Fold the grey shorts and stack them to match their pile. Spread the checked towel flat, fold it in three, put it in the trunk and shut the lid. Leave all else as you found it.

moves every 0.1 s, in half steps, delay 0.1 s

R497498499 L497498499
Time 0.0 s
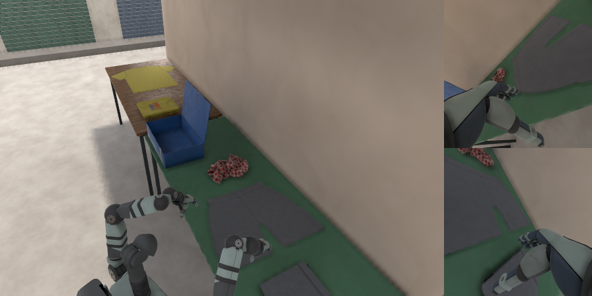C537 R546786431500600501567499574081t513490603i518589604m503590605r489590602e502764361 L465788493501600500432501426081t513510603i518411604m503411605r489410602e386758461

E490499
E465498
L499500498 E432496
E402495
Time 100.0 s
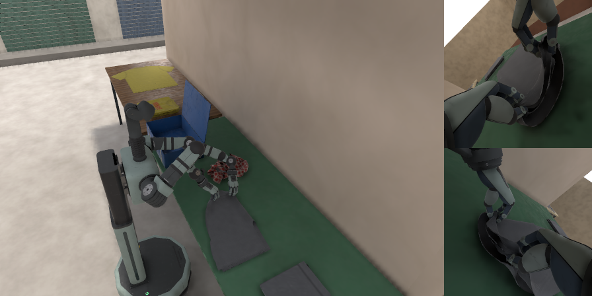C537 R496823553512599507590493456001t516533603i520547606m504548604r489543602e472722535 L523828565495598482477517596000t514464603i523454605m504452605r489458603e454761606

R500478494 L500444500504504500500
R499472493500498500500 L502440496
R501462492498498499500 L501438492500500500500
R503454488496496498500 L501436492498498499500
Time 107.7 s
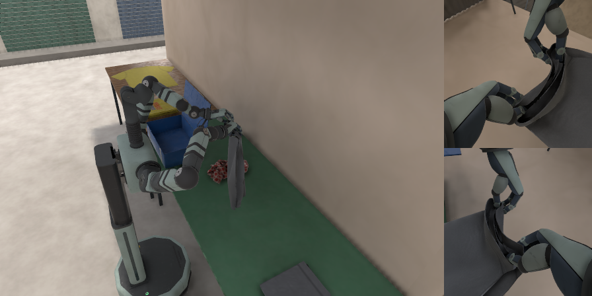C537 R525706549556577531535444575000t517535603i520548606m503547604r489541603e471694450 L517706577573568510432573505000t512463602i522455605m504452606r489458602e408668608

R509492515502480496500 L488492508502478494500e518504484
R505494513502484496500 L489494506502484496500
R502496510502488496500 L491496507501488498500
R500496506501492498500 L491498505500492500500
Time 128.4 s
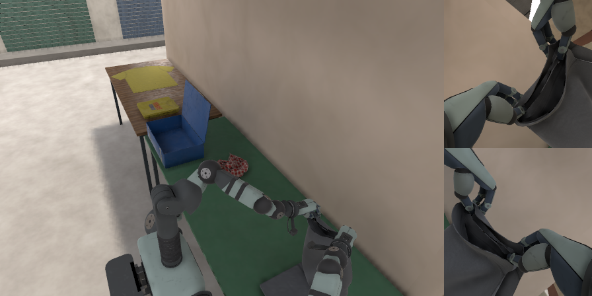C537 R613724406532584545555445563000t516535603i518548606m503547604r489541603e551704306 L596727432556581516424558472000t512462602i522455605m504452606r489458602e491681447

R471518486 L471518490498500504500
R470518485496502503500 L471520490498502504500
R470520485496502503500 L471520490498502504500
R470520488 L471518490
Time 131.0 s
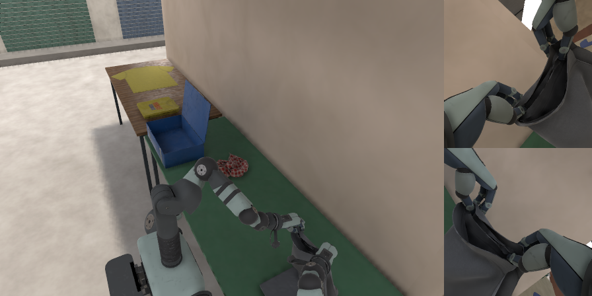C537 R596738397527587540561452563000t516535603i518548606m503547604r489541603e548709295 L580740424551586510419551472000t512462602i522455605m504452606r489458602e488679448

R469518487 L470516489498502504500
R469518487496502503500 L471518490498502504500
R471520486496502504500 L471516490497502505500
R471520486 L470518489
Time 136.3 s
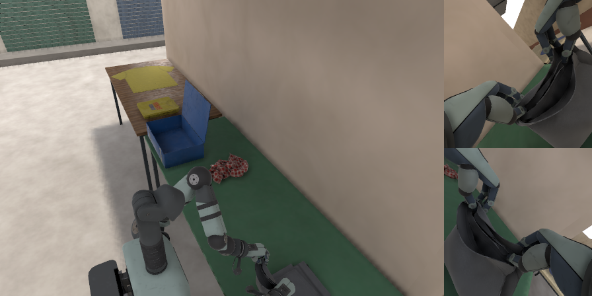C537 R560768380513594531572470562000t516534604i519547606m503547605r489540603e534718282 L547769408536593500410534474000t512462602i522455605m504452606r489458602e484684438

R494534499 L496534500500502500500i494514494
R496532500 L496534500
R496532500 L496532500
R496524500 L496522500t505476487m500510495r500501500
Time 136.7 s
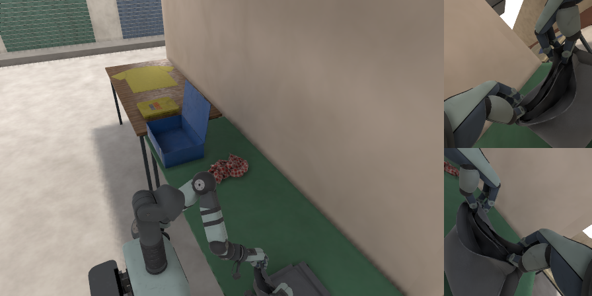C537 R560775380513594531572470562000t516534604i519547606m503547605r489540603e535721282 L546776408535594499409534475000t512463602i523456605m504452606r489458602e488688436

R496516500 L496514500
Li494514493
hold
Li495515493
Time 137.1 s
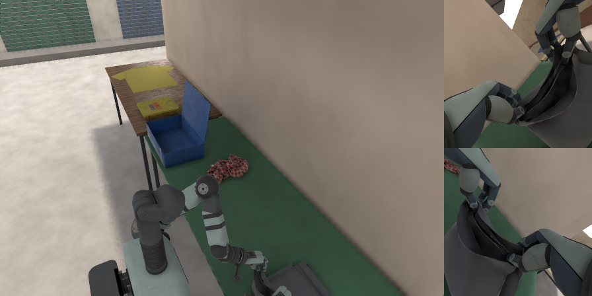C537 R560779380513594531572470562000t516534604i519547606m503547605r489540603e535723282 L546780407535594499409534475000t511462602i521456605m503452605r489459602e490690435

Lt507477488i499516492
hold
Li498516492
hold
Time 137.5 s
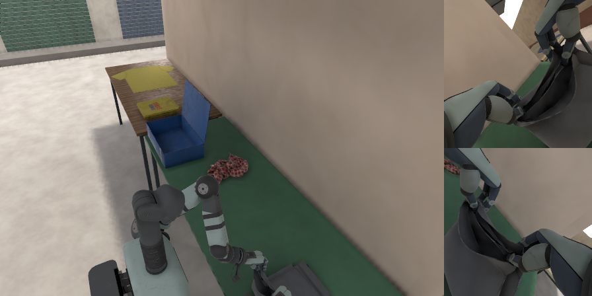C537 R560779380513594531572470562000t516534604i519547606m503547605r489540603e535723282 L546780407536593499409534475000t507462602i516455605m502451606r489459603e490690435

B505500500
B516500500
B529500500
L505504507 B539500500
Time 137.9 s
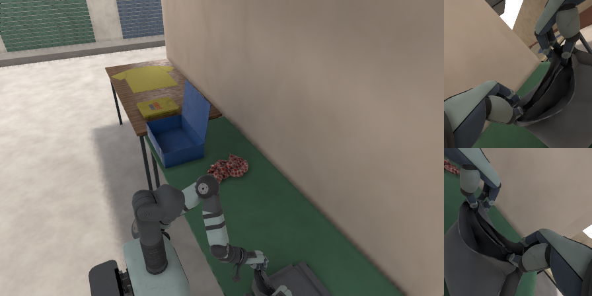C537 R561779381514594531572469562000t516534604i519547606m503547605r489540603e537723283 L547779408536593499410535475000t508462602i517455605m502451606r489459603e492690436

B543500500
B541500500
B533500500
B520500500
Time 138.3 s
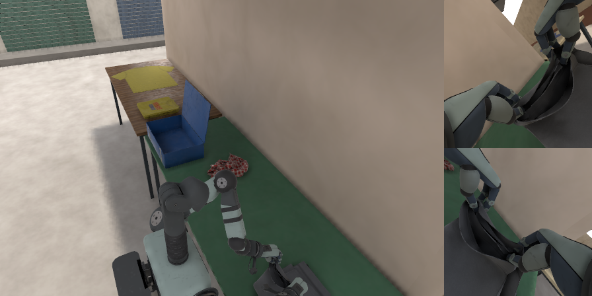C537 R580780390513594530572470562000t516534604i519547606m503547605r489540603e556723292 L567780417535594499409534474000t508462602i517455605m502451606r489459603e510690445

hold
hold
hold
hold
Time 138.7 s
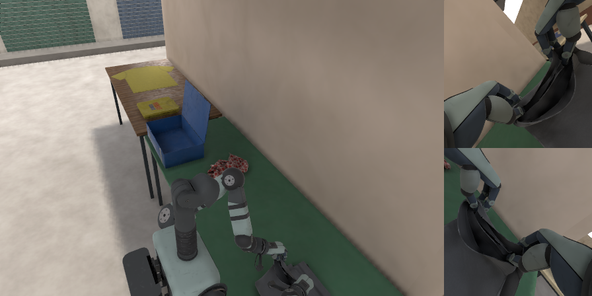C537 R582779391513594531572469562000t516534604i519547606m503547605r489540603e557723293 L568780418536593499410534475000t508462602i517455605m502451606r489459603e512690445

hold
hold
hold
hold
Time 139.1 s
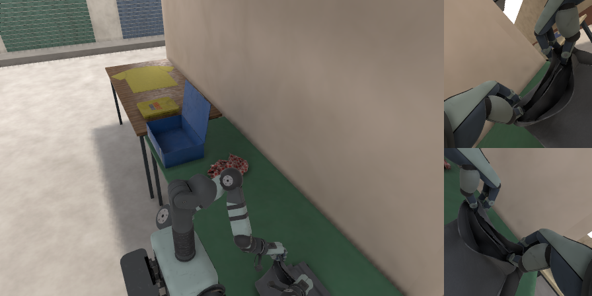C537 R582779391513594531572470562000t516534604i519547606m503547605r489540603e557723293 L569780418535594499409534475000t508462602i517455605m502451606r489459603e512690446

hold
hold
hold
R506502505499500502500 L506502505499500502500
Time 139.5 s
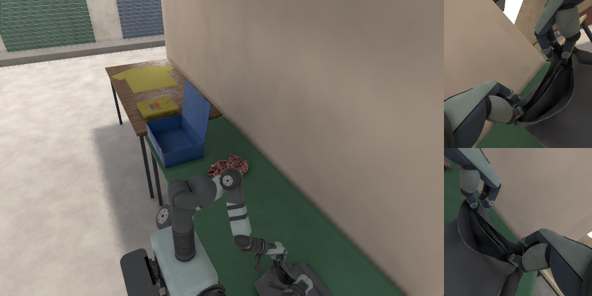C537 R581779391513594531572469562000t516534604i519547606m503547605r489540603e557723293 L568780418536593499410534475000t508462602i517455605m502451606r489459603e512690446

R512504508498500504500 L511502510498500504500
R517506511496500507500 L516504512496500507500
R522506513494500508500 L521506517496500509500
R526508515493500510500 L524510519495500511500
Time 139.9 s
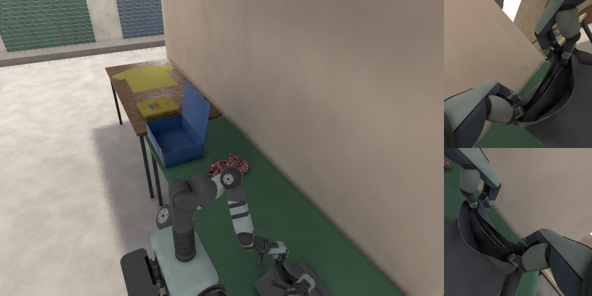C537 R584780392510595530573472563000t516534604i519547606m503547605r489540603e559722295 L571780419533594498409531474000t508462602i517455605m502451606r489459603e512691449

R528512516493500510500 L526512520495500511500
R530514517495502511500 L529514519495500511500
R529514514495502511500 L529514519495500511500
R529516514495500511500 L527514518494500513500
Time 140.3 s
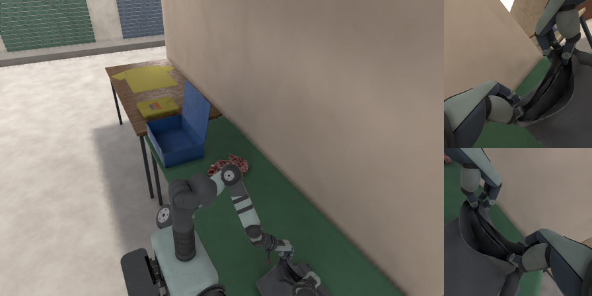C537 R590783396503597525575481564000t516534604i519547606m503547605r489540603e562719301 L577783423525597495407523473000t508462602i517455605m502451606r489459603e512694456

R527516513493500510500 L525516517494502513500
R524518514494500508500 L522518518495502511500
R524520514496500509500 L522518518496500509500
R525522512496500509500 L523520516496500507500
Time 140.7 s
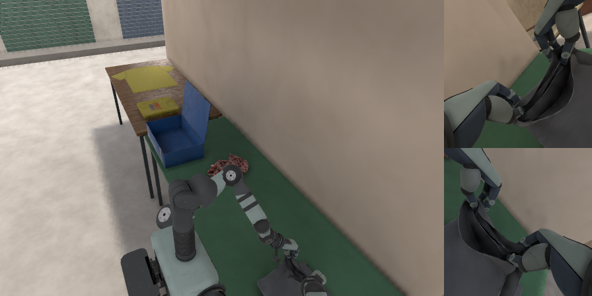C537 R596787399496598521576489564000t516534604i519547606m503546605r489540603e566718308 L583787426517598490405514473000t508462602i517455605m502451606r489459603e513698460

R523522512496500507500 L523522516496500507500
R523524512496500507500 L521524517496500507500
R522524513495500506500 L521524517496500507500
R521528512495502506500 L521526517496500507500
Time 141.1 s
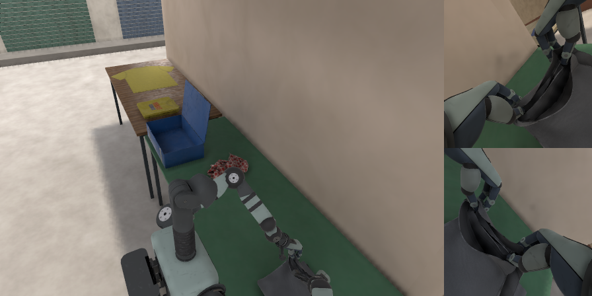C537 R601792401490598519576496565000t516534604i519547606m503546605r489540603e569719314 L588792428511599488404508473000t508462602i518455605m502451606r489459603e515703461

R520528510496502507500 L519528516496500507500
R520530510496500507500 L518528513496500507500
R520528510496500507500 L518528513496500507500
R520530510495500506500 L518530513496500507500
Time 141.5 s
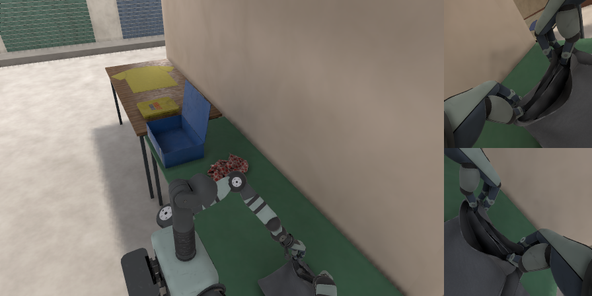C537 R606798404485597516576502564000t516534604i519547606m503546605r489540603e571721321 L593798431506599485404502472000t508462602i518455605m502451606r489459603e518708461

R518530509495500506500 L517530515496500507500
R516530508496500507500 L517528515496500507500
R516530508496500507500e509526531 L516528512496500507500
R516530508496500507500 L514530512496500507500
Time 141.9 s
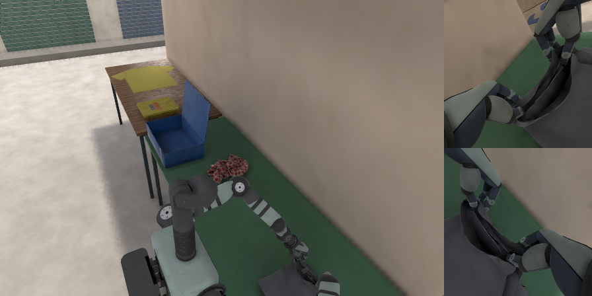C537 R611805406478597513576508564000t516534604i519547606m503546605r489540603e574725329 L597805433500598482404495473000t508462602i518455605m502451606r489459603e521717460

R516530508496500507500 L514530512496500507500
R514528507495500506500 L513528511497500505500
R511526505495500506500 L510526512497500505500
R507522504 L506520510
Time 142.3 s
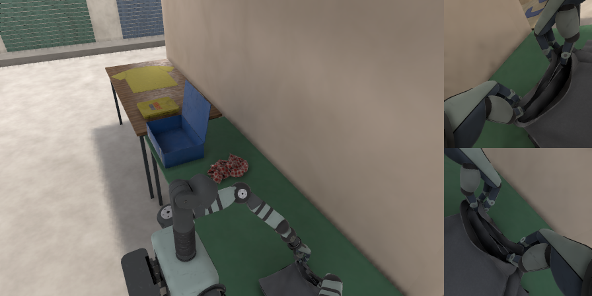C537 R614812408473596510575514564000t516534604i519547606m503546604r489540603e575729336 L601812435495598479404489473000t508462602i518455605m502451606r489459603e524723458

R505516503498502504500t501527486 L505514507498498504500
L500508504
R498502499
hold
